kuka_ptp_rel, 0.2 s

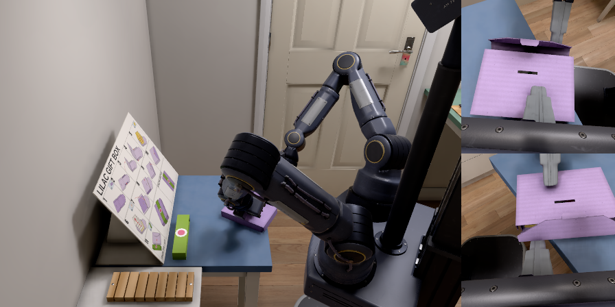R joints 33 50 38 125 -12 16 -86, 354 -34 11, -2 71 -71, 100 3 0, 0. L joints 22 36 26 123 2 23 -91, 378 74 38, 2 -58 -81, -100 -3 0, 0. Torso joints 471. Base. Camera -31 903 880, 42 -71 -56, -86 -52 1

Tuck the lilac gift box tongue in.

R: PTP_REL {A1 -1.84, A2 -0.34, A3 0.34, A4 -1.36, A5 0.73, A6 0.86, A7 1.28}
R: GRIP(1.8)
L: GRIP(4.3)
